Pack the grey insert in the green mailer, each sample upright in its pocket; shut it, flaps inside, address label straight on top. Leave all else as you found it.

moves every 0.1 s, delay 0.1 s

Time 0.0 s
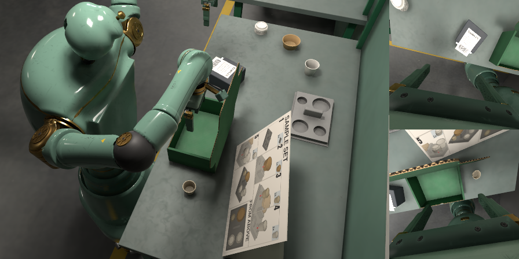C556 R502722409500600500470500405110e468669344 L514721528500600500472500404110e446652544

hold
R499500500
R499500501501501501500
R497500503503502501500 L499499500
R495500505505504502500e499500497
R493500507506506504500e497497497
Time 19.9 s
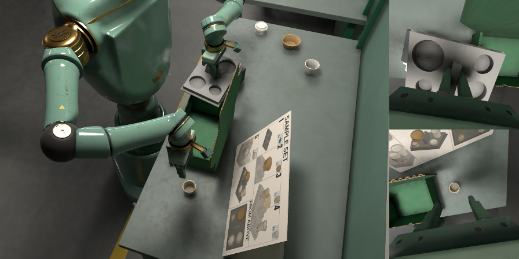C556 R494750376506600498470500405066e427672352 L518752479506600498457501410015e539716545

R502548502501499503500e517522506 L478498448498492499500
R502538501501499502500 L481502447498493498500
R502526501 L485506446498495497500
R501513500500500500500 L491511447497497496500
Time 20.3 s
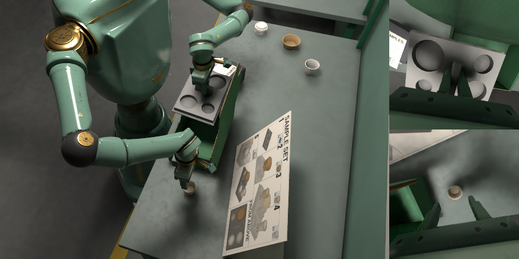C556 R495770377500600500471500404066e434682354 L509752456509600498467501406015e542713517

R500503500500500500500 L496516450497499496500e474517464
L500516461497500496500
L502514474497500497500
L502508487
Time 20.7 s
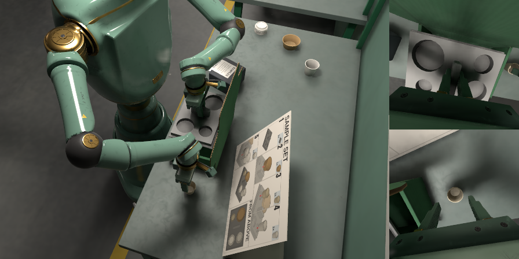C556 R495774377500600500471500404066e435684355 L507758436515599496469501405015e533717500

hold
hold
R500500500
L500502501
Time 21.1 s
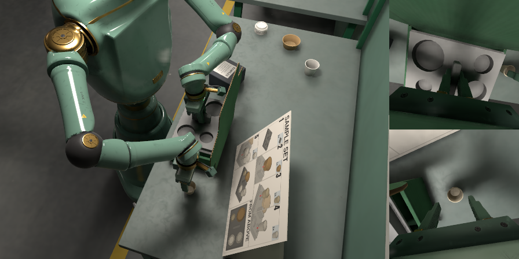C556 R495774377500600500471500404066e435684355 L508760432517598494469500405015e531719498

L503510500
L505519499
L504529499
L501535500
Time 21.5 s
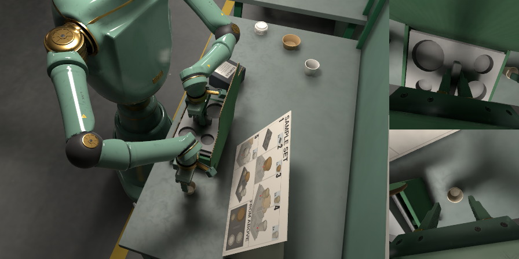C556 R495774377500600500471500404066e435684355 L509764432516599495470500405015e529721500

L499534501
L499528501
L499521500
L499514500
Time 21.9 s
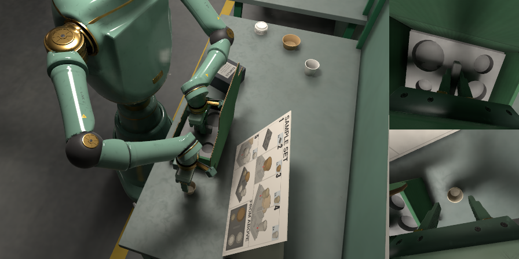C556 R495774377500600500471500404066e435684355 L509778432516599495470500405015e524727503

L499511501
L500510501500500499525
L500507500
L500502500
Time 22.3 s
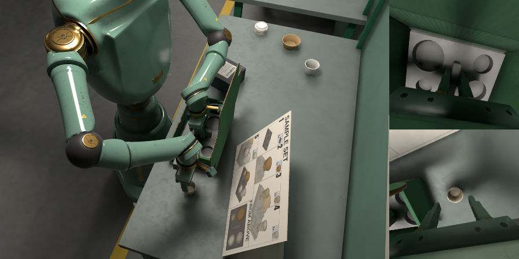C556 R495774377500600500471500404066e435684355 L509784432517598495470500405033e523729503

hold
hold
hold
hold
L500487500
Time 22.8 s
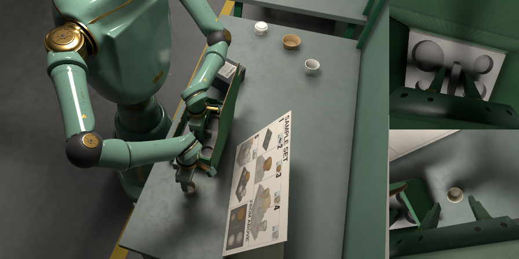C556 R495774377500600500471500404066e435684355 L509784432517598495470500405040e522729503

L500472500
L500460500
L500456502500500500524
L501464507500498500500
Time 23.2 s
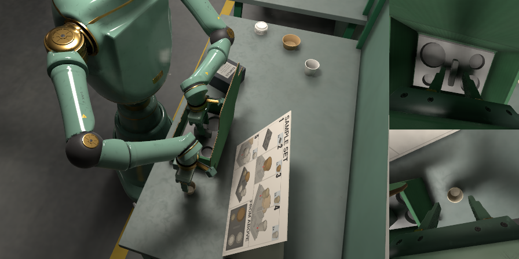C556 R495774377500600500471500404066e435684355 L509769432517598494469499405061e527725502

L501477514501495500535
L504487524501493500500
L508493534501492501509
L513498544501494501500e515499540
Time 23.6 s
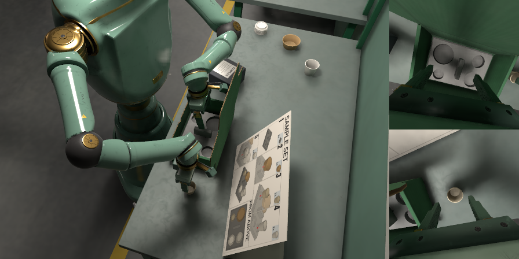C556 R495774377500600500471500404066e435684355 L510763439517598495476499403103e531722504

L518501550501496502500e513501550
L520504553e510500556
L520505553501499502500e507497559
L521505552501499502500e502494560
